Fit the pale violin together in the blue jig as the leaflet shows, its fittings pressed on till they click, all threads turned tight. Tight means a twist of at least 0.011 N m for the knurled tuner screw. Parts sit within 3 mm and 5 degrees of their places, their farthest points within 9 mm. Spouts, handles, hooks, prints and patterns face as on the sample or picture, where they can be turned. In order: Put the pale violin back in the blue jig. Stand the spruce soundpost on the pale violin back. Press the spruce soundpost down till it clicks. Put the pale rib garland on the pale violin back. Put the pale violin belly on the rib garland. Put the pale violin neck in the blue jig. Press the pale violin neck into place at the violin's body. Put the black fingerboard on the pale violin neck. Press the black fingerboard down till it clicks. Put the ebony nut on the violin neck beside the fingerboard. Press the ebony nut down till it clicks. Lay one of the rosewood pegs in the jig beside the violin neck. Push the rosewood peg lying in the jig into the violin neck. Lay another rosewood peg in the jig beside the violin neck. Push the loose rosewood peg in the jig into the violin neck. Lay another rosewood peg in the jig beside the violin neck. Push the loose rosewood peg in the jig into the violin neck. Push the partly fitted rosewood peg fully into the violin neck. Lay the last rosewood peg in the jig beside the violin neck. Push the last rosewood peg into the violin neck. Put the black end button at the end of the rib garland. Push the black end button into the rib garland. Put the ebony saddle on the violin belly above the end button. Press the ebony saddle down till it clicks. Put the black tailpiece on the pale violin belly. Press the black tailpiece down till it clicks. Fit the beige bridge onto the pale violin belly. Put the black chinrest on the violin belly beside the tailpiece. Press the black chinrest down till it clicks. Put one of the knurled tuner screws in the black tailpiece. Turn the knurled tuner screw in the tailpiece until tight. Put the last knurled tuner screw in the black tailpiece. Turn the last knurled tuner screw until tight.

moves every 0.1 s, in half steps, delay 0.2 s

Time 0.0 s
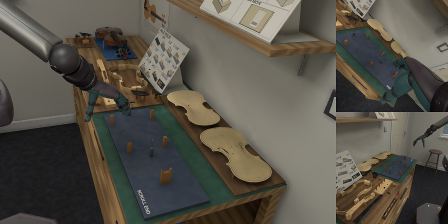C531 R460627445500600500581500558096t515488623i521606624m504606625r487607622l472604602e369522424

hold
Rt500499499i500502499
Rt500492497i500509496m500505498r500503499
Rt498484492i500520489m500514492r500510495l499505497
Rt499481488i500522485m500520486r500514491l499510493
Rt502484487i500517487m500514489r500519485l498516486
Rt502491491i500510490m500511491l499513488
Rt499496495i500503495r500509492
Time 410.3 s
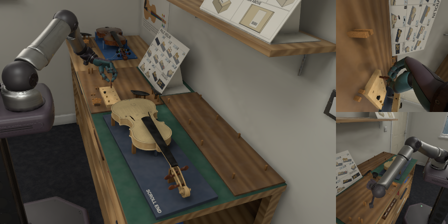C531 R432680615538564433589495545012t516535623i523561625m506561625r490540565l479539559e395590565

Rt500499500
hold
Rt500506500i500494500m500495500
Rt500506500
Rt500505500i500493500m500495500
Rt500505500i500493500m500495500
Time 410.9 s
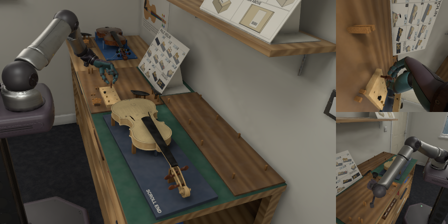C531 R432681614538564433589495545012t515533625i524560626m506561625r490540566l479539559e395590565

Rt500505500i500493500m500495500
Rt500501500i499498499m500495500
Rt500504499i499496499m500499500
Rt501511496i498493497m500498498r500500499l500500499
Rt502518494i498490497m499495497r500500497l500500497
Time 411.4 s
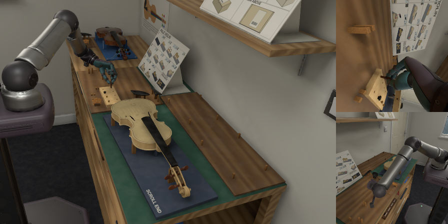C531 R432680614538564433589495545003t515536625i524554626m506554626r490540566l479539559e395590565

Rt502521493i497489496m499492496
Rr500500497l501500497
Rt503519493i496488495r500500497
Rl501501498
Rr500500497l500500498
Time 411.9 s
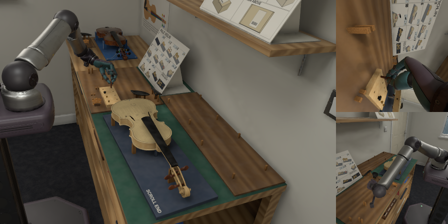C531 R432681614538564433589495545000t514539625i525554627m506555625r490540562l479539556e395590565

hold
Rr500501497l500500498
hold
R498494496
R498486496r500501498l500501499
R500476497
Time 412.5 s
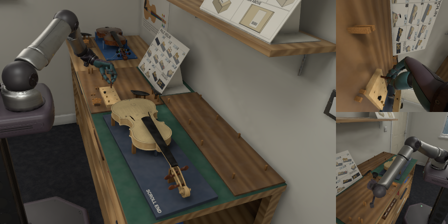C531 R432680614538564433589495545000t514539625i524554626m506555625r490541558l479540552e395590565

R500468497
R500464497r499502499l500501499
R500466497
R498472496
hold
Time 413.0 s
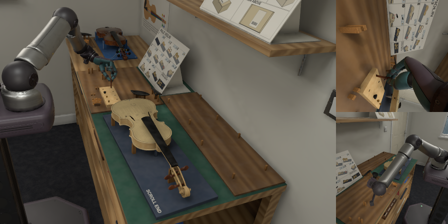C531 R432675614538564433589494545000t514539625i524554626m506555625r490543556l478542551e395587564

hold
hold
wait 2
R502488494502498501500
R509474489502494507500
R518454481506490515500
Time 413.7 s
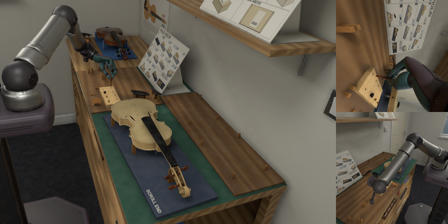C531 R432673614538564433589495545000t514539625i524554626m506555625r490543556l478542551e395585563

R527438470508484522500e543414437
R534432461512480530500
R539432457514474534500
R542442454514474537500
R543450453514472537500
